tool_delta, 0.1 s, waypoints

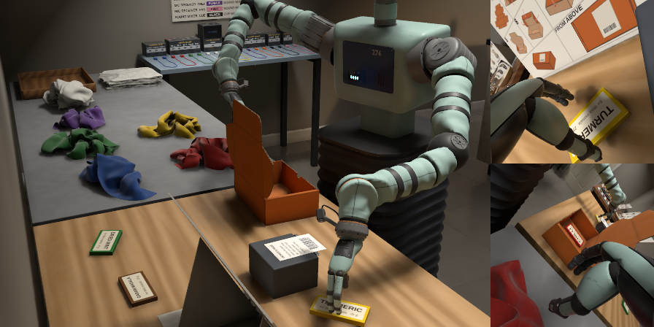R -33 544 1691, -6 100 -7, 40 -4 -92, 50, tips 13 8 104, 18 71 105, 3 71 105. L 177 646 915, 6 100 -3, 40 1 92, 76, tips 13 5 105, 18 -84 106, 3 -84 106. Base. Camera 686, -1 37 93, 100 2 0

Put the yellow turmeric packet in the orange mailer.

R500499500500500500501t500500499i500500500m500501500 L502500526500500500499m500500500 B500500500
